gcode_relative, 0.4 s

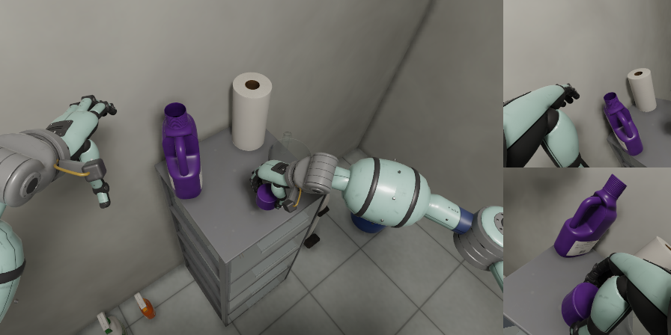R 533 232 139, 0 0 -100, 63 77 0, 51, tips 16 11 124, 24 78 125, 6 77 125, -10 44 55. L 401 505 399, 24 -12 -96, -94 -27 -20, 96, tips 15 36 106, 21 -129 107, 4 -130 108, -13 -130 105. Camera 102 260 838, 59 2 -81, 13 -99 6

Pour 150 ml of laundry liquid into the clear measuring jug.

T1 G91 G1 X-23.4 Y-48.4 Z71.5 A0.2 B0.0 C-3.9 S36.4
T2 G91 G1 X28.9 Y-5.8 Z-29.3 A-7.1 B-8.2 C11.2 S96.0
T2 M100 (thumb) 0.1 -1.9 2.0
T2 M100 (index) 0.0 1.7 0.8
